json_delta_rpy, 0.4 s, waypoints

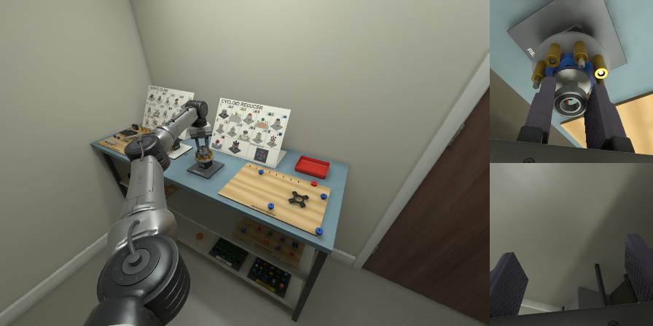R 377 -427 292, 0 0 -100, 0 -100 0, 94. L 50 889 134, 2 -5 -100, 97 25 0, 30. Base. Head 84 35. Camera 169 87 580, 9 81 -57, 99 -10 0

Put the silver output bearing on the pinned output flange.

{"right": {"position": {"x": 0.4, "y": 0.3, "z": 0.0}}, "left": {"position": {"x": 0.3, "y": 2.5, "z": -9.8}, "rotation": {"roll": -3.1, "pitch": -0.5, "yaw": 0.0}, "grip": 0.27}, "base": {"forward": -0.1, "left": 0.0, "turn_left": 0.0}}
